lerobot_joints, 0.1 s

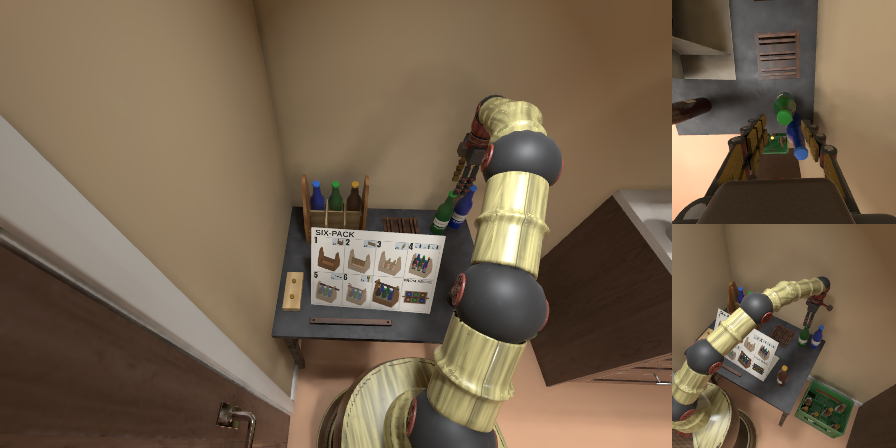R joints 30 43 17 53 0 67 -109, 695 -383 1038, -1 1 -100, 98 -20 -1, 56. Torso joints 280. Base. Camera 53 172 1764, 60 -11 -80, -18 -98 0
{"j1.pos": 30.0, "j2.pos": 43.4, "j3.pos": 17.0, "j4.pos": 53.3, "j5.pos": 0.2, "j6.pos": 66.8, "j7.pos": -108.6, "grip.pos": 43, "t1.pos": 280.0, "forward.pos": 0.0, "left.pos": 0.0, "turn_left.pos": 0.0}

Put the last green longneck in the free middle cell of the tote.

{"j1.pos": 30.0, "j2.pos": 43.4, "j3.pos": 17.5, "j4.pos": 53.7, "j5.pos": -0.1, "j6.pos": 65.5, "j7.pos": -108.4, "grip.pos": 43, "t1.pos": 280.0, "forward.pos": -0.1, "left.pos": 0.0, "turn_left.pos": 0.0}
